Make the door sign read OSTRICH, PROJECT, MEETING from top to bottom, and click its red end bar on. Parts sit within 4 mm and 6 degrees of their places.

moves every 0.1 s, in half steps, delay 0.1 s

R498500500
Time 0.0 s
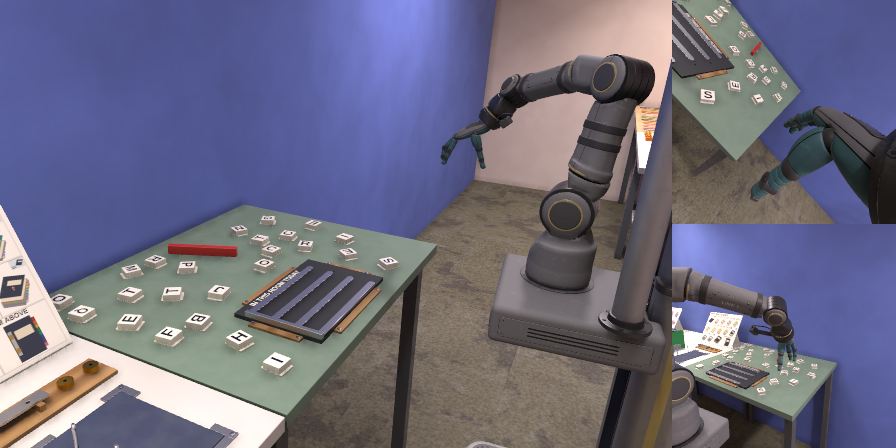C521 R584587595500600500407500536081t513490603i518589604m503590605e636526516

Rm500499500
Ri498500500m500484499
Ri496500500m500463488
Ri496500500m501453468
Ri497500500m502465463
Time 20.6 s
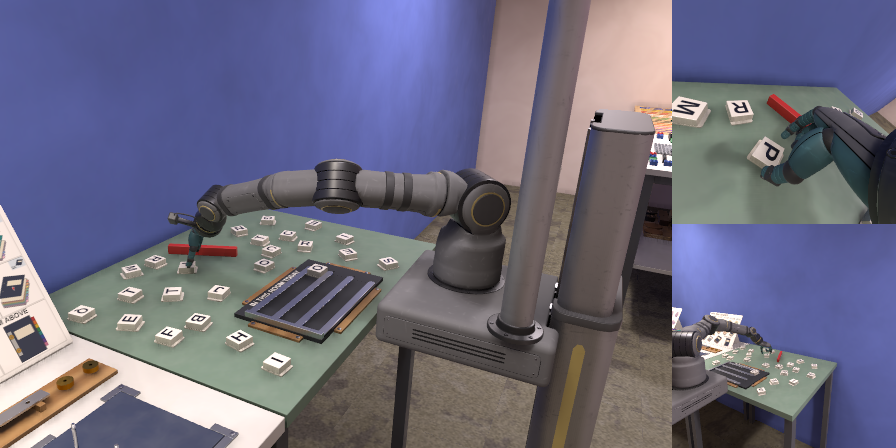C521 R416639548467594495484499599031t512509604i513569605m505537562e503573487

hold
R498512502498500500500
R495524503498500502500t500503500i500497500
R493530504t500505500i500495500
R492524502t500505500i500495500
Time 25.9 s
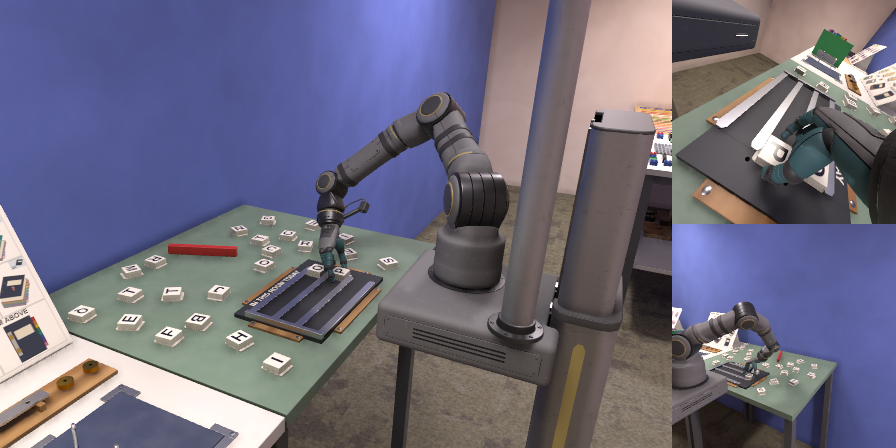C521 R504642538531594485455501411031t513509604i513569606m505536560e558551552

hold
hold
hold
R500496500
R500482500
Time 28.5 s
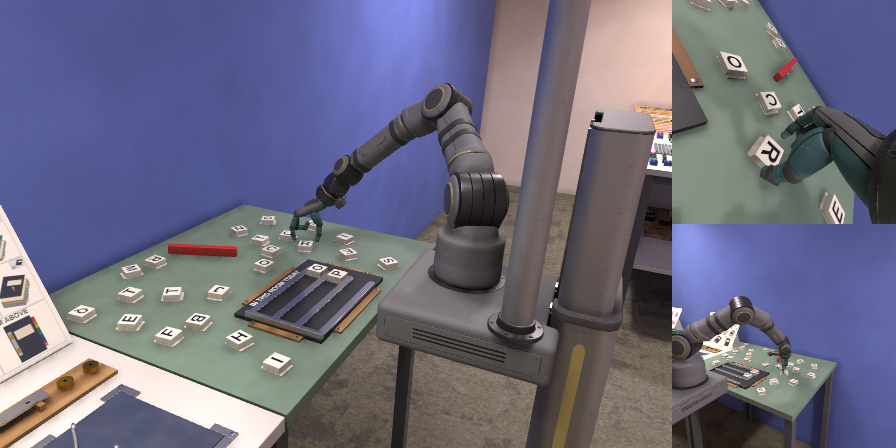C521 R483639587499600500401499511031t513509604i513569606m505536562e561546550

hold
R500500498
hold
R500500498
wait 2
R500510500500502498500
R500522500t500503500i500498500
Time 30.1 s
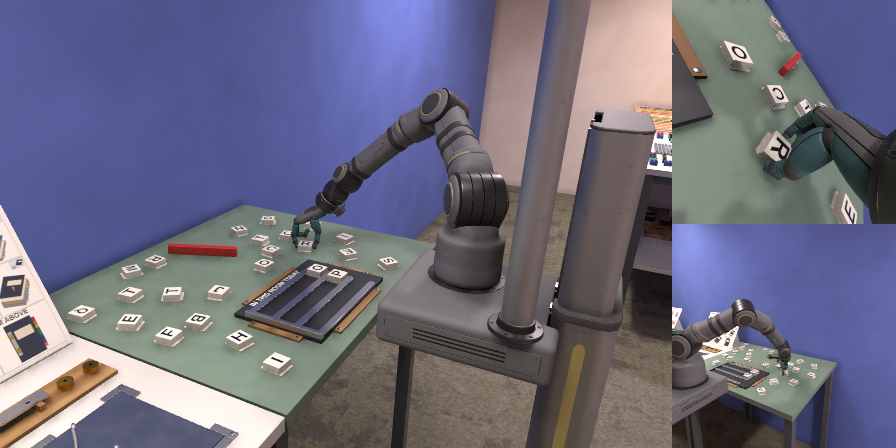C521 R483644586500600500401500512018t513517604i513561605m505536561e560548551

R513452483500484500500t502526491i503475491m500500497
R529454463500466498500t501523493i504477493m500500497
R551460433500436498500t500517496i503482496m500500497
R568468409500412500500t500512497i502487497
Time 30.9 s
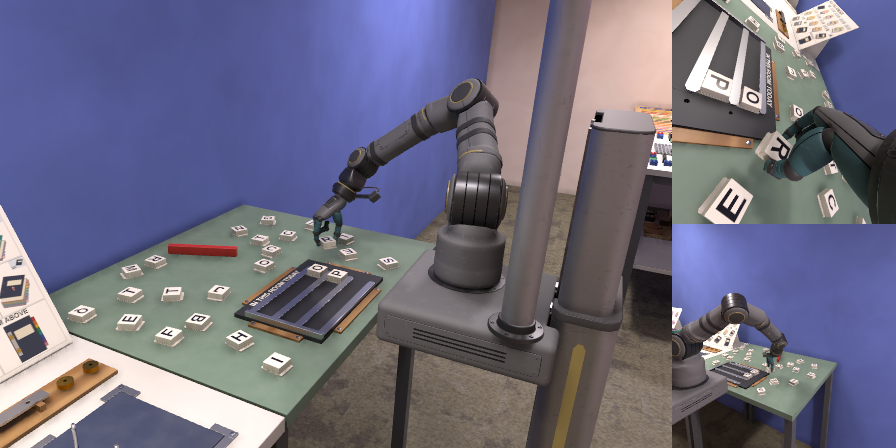C521 R499633565500600501416501446019t513517604i513561605m505536555e574543548

R568514409498412498500t500506499i500494499
R549518434498436498500t501510499i501491499e509510504
R527514463498464498500t501514497i501487497m500500499
Rt501515497i502486497
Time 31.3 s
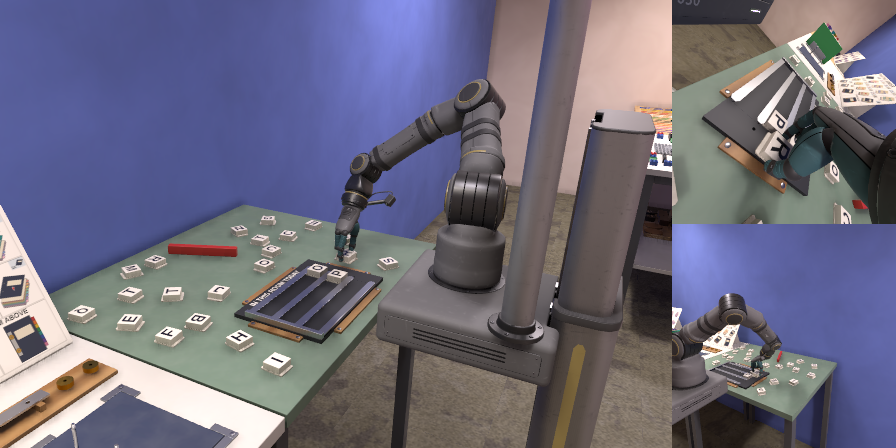C521 R510636551500600501451501413019t513517604i512561606m505537555e578544548

R503502495500494500500t501511498i502488497m500500498
R500500500500498500500t500508498i501491498
R500500500t501507499i501493499
R498502500
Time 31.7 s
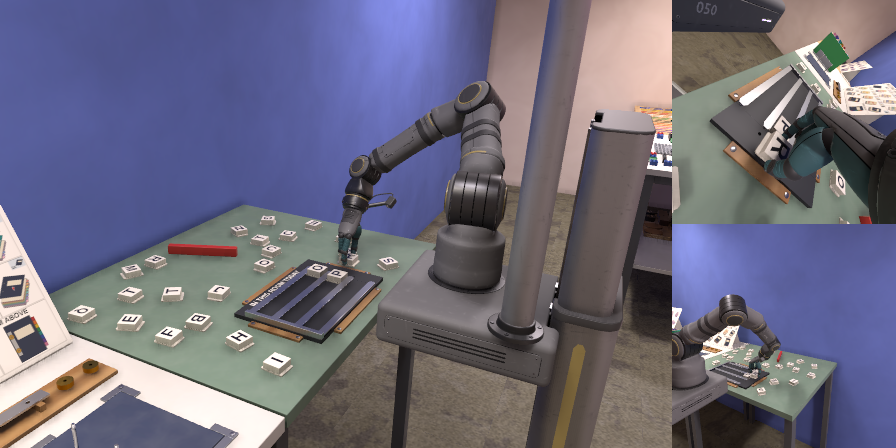C521 R511636549500600501455501411020t513517604i513561605m505537553e578544548

R498516500t501510498i501491498
R496528501498498500500t500508499i500493499
R496532499t500502500i500497500
R495526495t500499500i500501500
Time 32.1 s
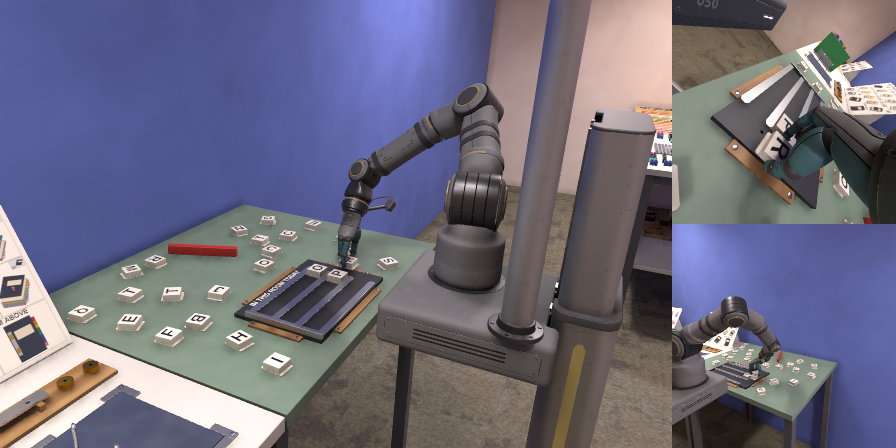C521 R511640549500600500456500410020t513517604i512562606m505537553e577547550

R493514489t500498500i501501500
R493506485t500498500i500502500
R488500474t500498500i500502500
R482498465t500495500i500506500m500500502
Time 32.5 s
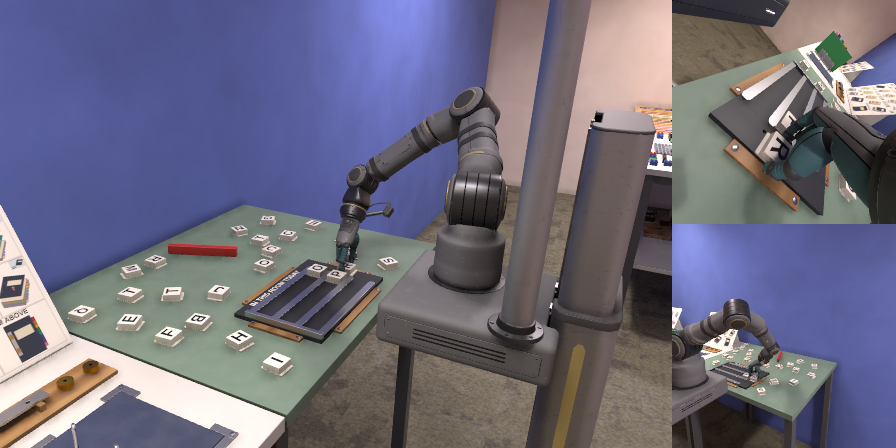C521 R510642547500600500456500410023t513515604i513563606m505537553e577548550

R478498458t500495500m500499505
R478498456m500499506
R477498454m500499506
R478500456m500500505
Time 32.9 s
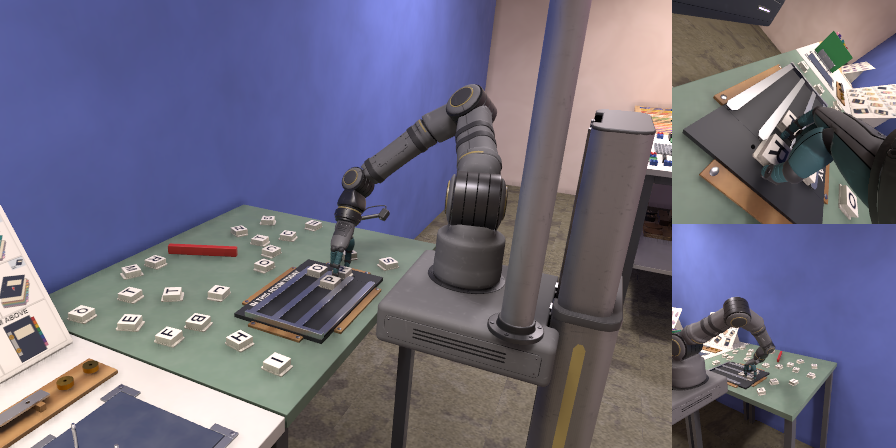C521 R506642540500600500456500410030t513510604i513569606m505536559e574546550

R483500469
hold
hold
hold
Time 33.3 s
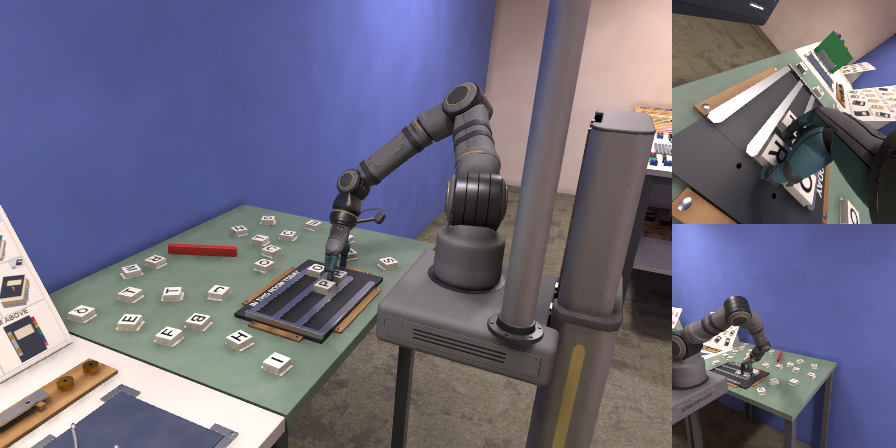C521 R504642536500600500456500410030t513509604i513569606m505536562e572546550

hold
R500480500
R503462503500502498500
R514454515497508497500
R529462530494518491500
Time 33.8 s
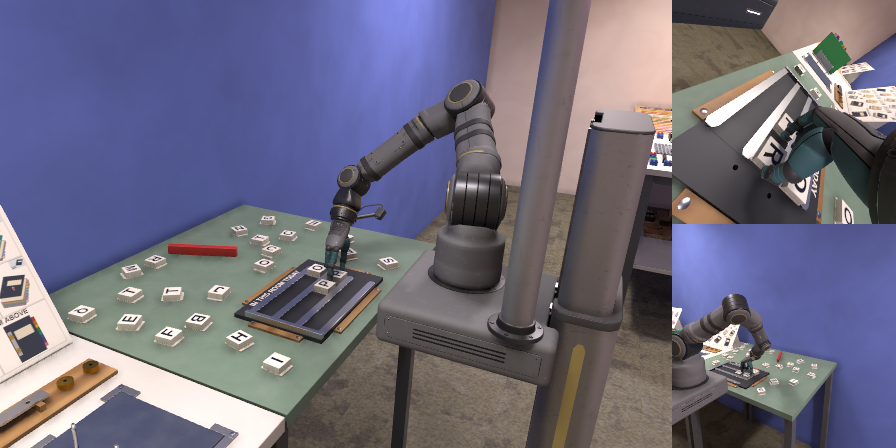C521 R505637536501600500455500411030t513509604i513569606m505536562e574543548

R553476556491532486500
R575488577485544479500
R588496591483552477500
R594502598478556476500
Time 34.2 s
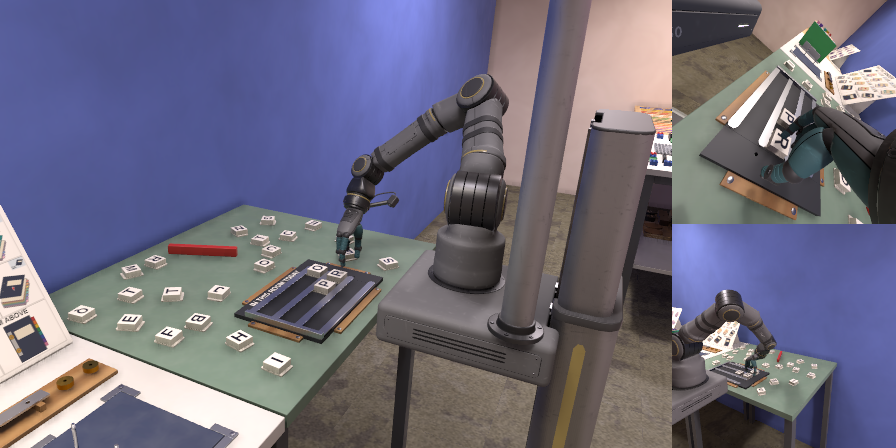C521 R514634545508599493439499421030t513509604i513569606m505536562e579541545

R596510597479554478500
R593518594477552481500
R576528575480542484500
R553530556485532489500
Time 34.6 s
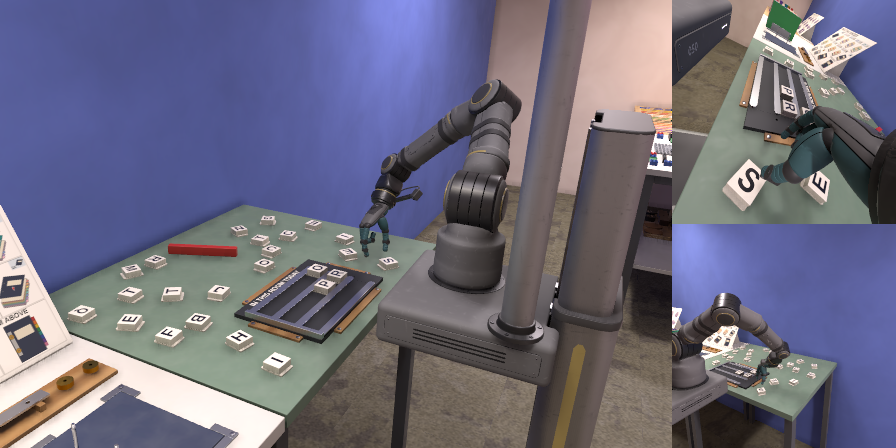C521 R531636562515595474416499446030t513509604i513569606m505536562e587545546

R527524531492518494500
hold
hold
hold
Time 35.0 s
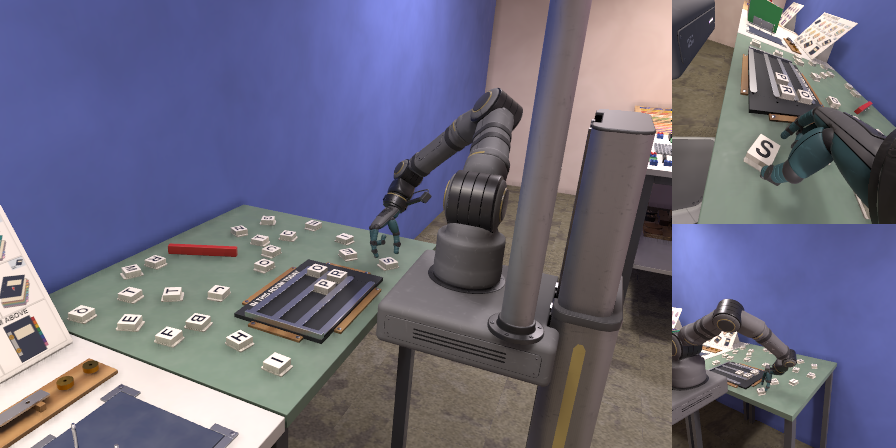C521 R535639566516594470412500453030t513509604i513569606m505536562e588548547

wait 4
R498498500
hold
hold
R501512496
R502522491t500503500i500497500
R504528489t500505500i500495500
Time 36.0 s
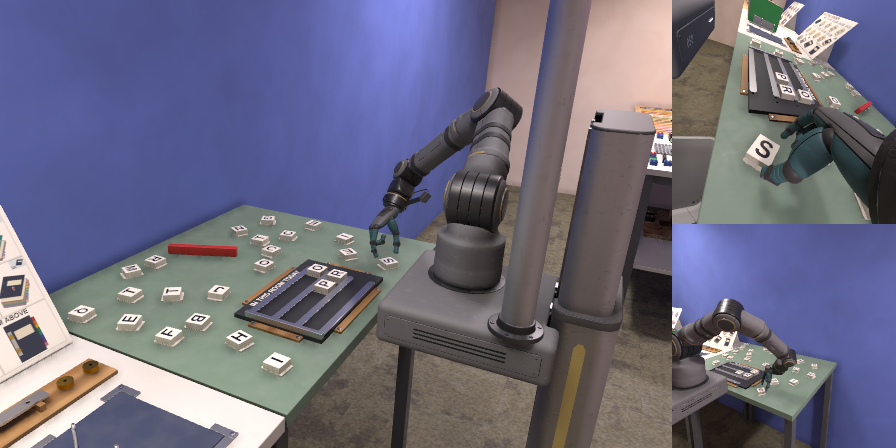C521 R535640566516594470412500453030t513509604i513569606m505536562e588548548

R502522491t500505500
R501516496t500505500i500495500
R502510498t500504500i500496500
Rt500501500i500498500
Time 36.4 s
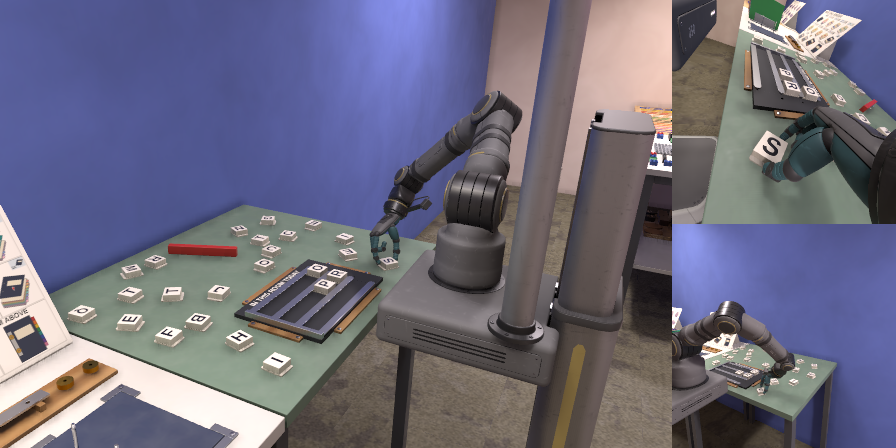C521 R536643564516594470412500453023t513514604i513564606m505536562e588549548

R500498500t501510498i501488497m500500499
R498480500t502522494i503477493m500500497
R494462499500502500500t502528491i503473490
R476452495500518500500t502525493i503476492m500500497
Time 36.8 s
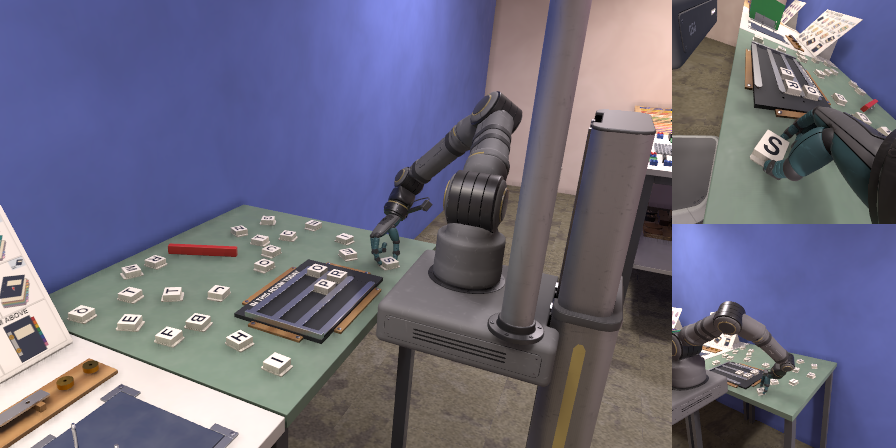C521 R536643564516594470412500453019t513517604i513560605m505536561e588549548

R450454489500538500500t501523494i504477493m500500497
R412460481500568500500t501518495i503482495e503458469
R379468474498590500500t500513497i502487497m500500497
R358482470498606500500t500510498i502490498
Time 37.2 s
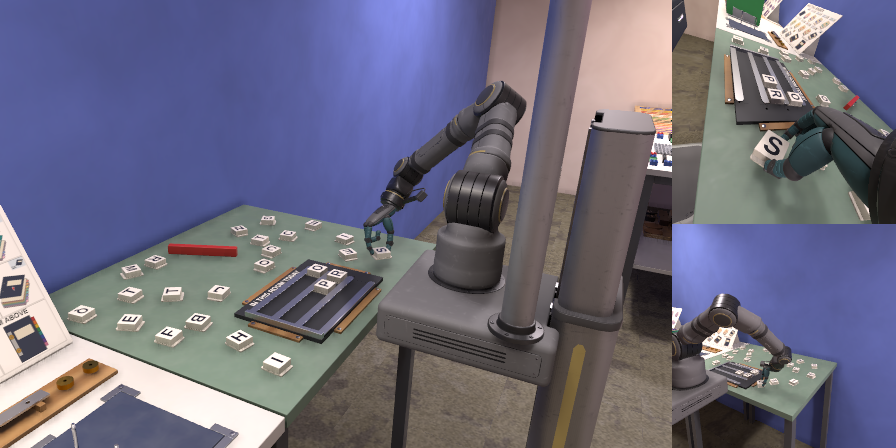C521 R526635562508594467403500476018t513517604i512560605m506536557e588541543

R356498469498610500500t500507499i502493499m500500497
R381512473500592500500t500505499i501495499m500501498
R415518478500568502500m500501500
R454514488502538502500t500508499i500493499
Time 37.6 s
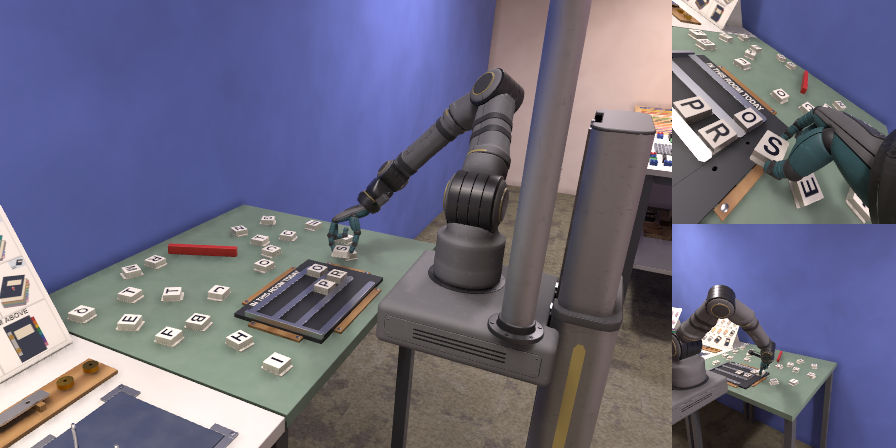C521 R503635557489594467406501534020t512516604i513560605m506537554e583537541

Rt500512498i501489498
Rt501517496i502484496m500500499
Rt501515497
Rt501513498i502487497
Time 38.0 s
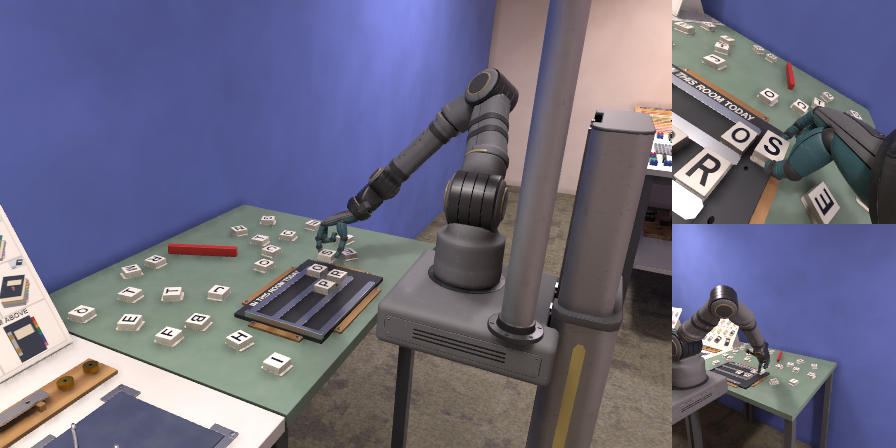C521 R499636556485594469410500544019t512517604i512560605m506537554e582537542

R498502500t501510498i502490498
R498514498500502500500t501509498i501491498m500500499
R495528497t501508499i501492499
R497534495
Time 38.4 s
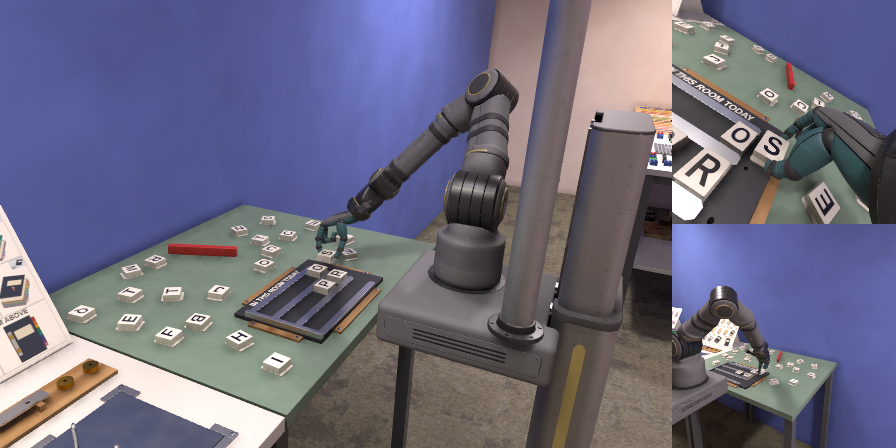C521 R499637556485594470410500545020t512517604i513560605m506537553e582538542

R495530495t501509499i501491499
R491518486t501508499i501492498
R486508476t501506499i501494499
R485502471t501505499i501495499m500500501
